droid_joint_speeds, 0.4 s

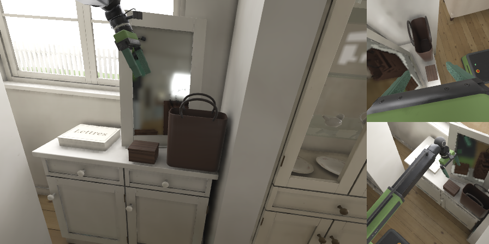R joints -4 285 -27 -92 94, 852 -54 397, 0 -45 -89, -100 0 0, 110. Torso joints 814. Camera 179 -276 471, 93 7 -36, 10 -99 8

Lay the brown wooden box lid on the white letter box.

[0.00, -0.001, -0.01, 0.00, 0.00, 0.00, -0.100]
